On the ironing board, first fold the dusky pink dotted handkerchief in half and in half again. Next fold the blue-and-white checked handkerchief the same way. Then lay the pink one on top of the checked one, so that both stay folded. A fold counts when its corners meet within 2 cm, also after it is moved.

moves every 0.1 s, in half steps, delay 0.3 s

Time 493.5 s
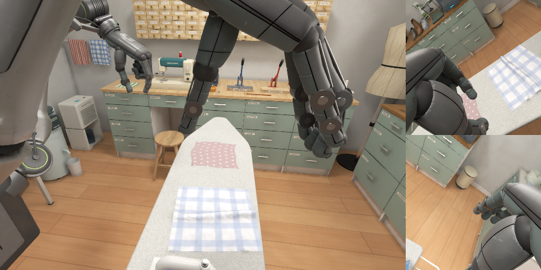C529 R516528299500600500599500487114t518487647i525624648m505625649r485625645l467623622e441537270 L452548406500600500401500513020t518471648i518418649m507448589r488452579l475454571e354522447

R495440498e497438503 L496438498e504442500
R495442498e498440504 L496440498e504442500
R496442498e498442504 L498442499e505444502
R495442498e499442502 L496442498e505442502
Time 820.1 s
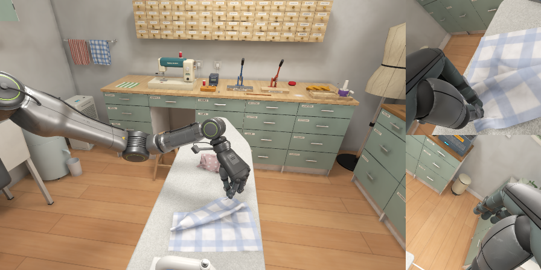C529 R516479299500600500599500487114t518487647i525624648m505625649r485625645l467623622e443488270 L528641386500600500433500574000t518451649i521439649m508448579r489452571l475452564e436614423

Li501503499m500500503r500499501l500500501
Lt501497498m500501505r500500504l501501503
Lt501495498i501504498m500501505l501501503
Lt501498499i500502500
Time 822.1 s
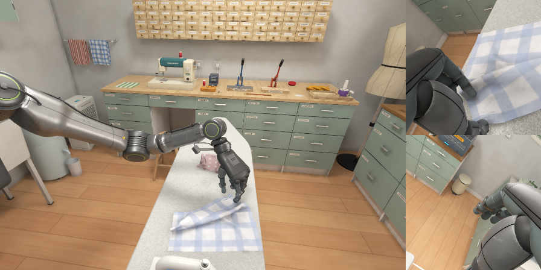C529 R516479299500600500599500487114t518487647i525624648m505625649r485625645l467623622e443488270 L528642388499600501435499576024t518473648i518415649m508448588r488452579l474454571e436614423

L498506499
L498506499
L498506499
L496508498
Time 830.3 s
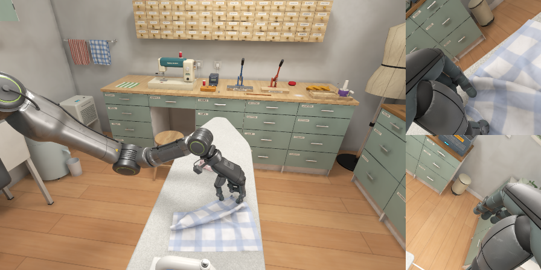C529 R516479299500600500599500487114t518487647i525624648m505625649r485625645l467623622e443488270 L528646386501600499402501520025t518474648i518414650m507448589r488452579l475454571e428625416

L496502498t500498500i500504499
L494504499t500495500i500506500
hold
L491504500t500495500i500505500
Lt500495500i500506500
L491504500t500495500i500506500
Lt500494500i500506500
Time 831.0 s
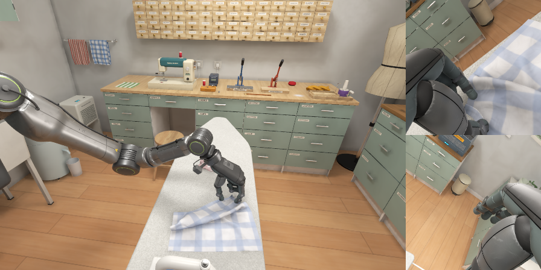C529 R516479299500600500599500487114t518487647i525624648m505625649r485625645l467623622e442488270 L528646386501600500402501520021t518472648i518419650m507448589r488452579l475454571e428625416

L491504500t500494500i500507500
Lt501493499i501507499
L493506501t500493499i501508499
L493506501t500493500i501507500
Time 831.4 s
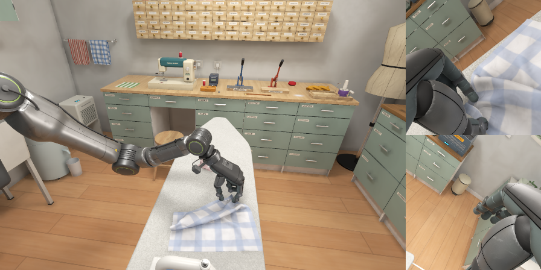C529 R516479299500600500599500487114t518487647i525624648m505625649r485625645l467623622e442488270 L527646386501600500402501520015t517469649i518424650m507448589r488452579l475454571e427626416

L493504501t500499500
L493504501i500506500
L493506501500500500500i501507499
L491504500
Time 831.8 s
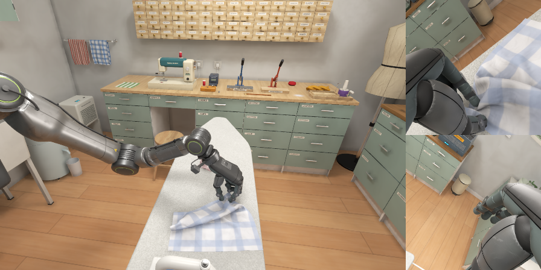C529 R516479299500600500599500487114t518487647i525624648m505625649r485625645l467623622e442488270 L526646386501600500402501520006t518465649i519433650m507448589r488452579l475454571e427626416

L491504500t500496499i500503499
Lt501490498i501506498m500500498r500500498l500499498
Lt501486497i502510496m500500496r500500496l501500497
Lt501485496i502511495l501500497
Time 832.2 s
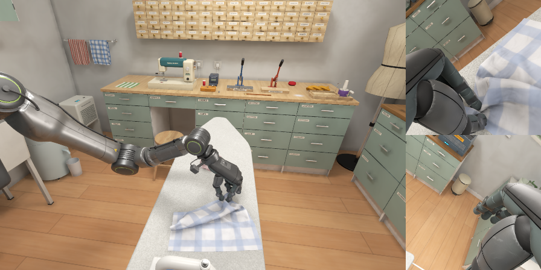C529 R516479299500600500599500487114t518487647i525624648m505625649r485625645l467623622e442488270 L526646387500600500402500520001t518463648i520441649m507448589r488452579l475454571e426626417

Lt501485496i502512495m500500496r500500496l501499497
L498500499m500500496l501500497
L496494498m500500496r500500497l500500497
L498482495t501485496m500500496r500499497l500500497
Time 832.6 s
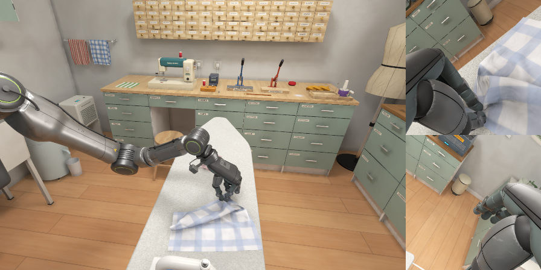C529 R516479299500600500599500487114t518487647i525624648m505625649r485625645l467623622e442488270 L525646387500600500402500520000t518460648i521444648m507448585r488452576l475453568e426626417

L498470490m500500496r500499497l500499497
L497460488m500500496r500499497
L495460487r500499497l500499498
L496470489m500499498
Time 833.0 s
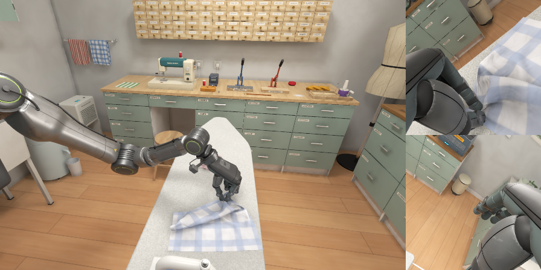C529 R516479299500600500599500487114t518487647i525624648m505625649r485625645l467623622e442488270 L525646387500600500402500520000t518459648i520442648m507448580r488452572l475453564e426626417

L497482492r499499498l500499499
L497492497m500499499r499498499l500499499
Lr499498499
hold
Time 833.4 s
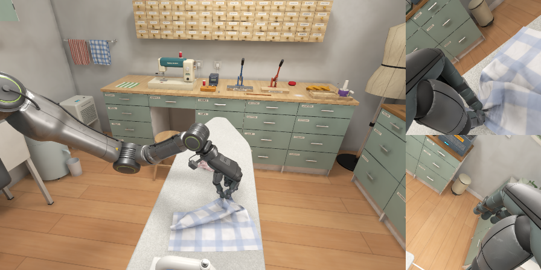C529 R516479299500600500599500487114t518487647i525624648m505625649r485625645l467623622e442488270 L525641385501600500402501520000t518458648i520442649m508448576r489451568l474452561e428625417

hold
L512486488500508500500
L526476476500516500500
L540466463500524500500
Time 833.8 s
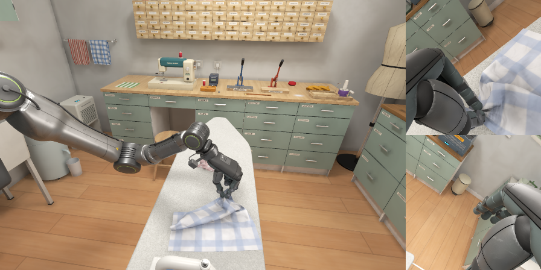C529 R516479299500600500599500487114t518487647i525624648m505625649r485625645l467623622e442488270 L525640385500600500402500520000t518458648i520442649m507447575r488449567l474451561e428624417

L546462455500530500500
L545464448501536503500
L542468440502540505500
L536474433506542507500
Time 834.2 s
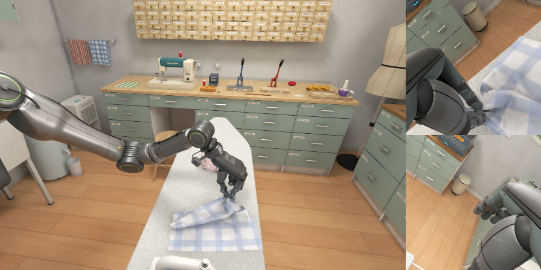C529 R516479299500600500599500487114t518487647i525624648m505625649r485625645l467623622e442488270 L529637382500600499404500528000t518458648i520442649m507447575r488449567l474451561e432622415

L532480427506544507500
L526490422508544508500
L521498422507542510500
L514510423507540510500
